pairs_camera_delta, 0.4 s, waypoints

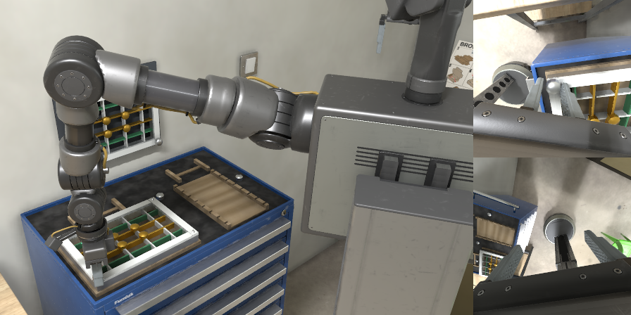R 427 -274 1237, -3 87 49, 96 15 -22, 110. L -326 277 1134, -4 87 49, -35 -47 81, 31. Base. Camera 850, 3 -87 -49

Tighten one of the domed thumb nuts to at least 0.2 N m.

R: position x=+0 y=+0 z=+0 | L: position x=+1 y=+0 z=+0 rotation rx=+0.0 ry=+0.4 rz=+0.2 grip=-31 | base forward=+0 left=+0 turn_left=+0.0
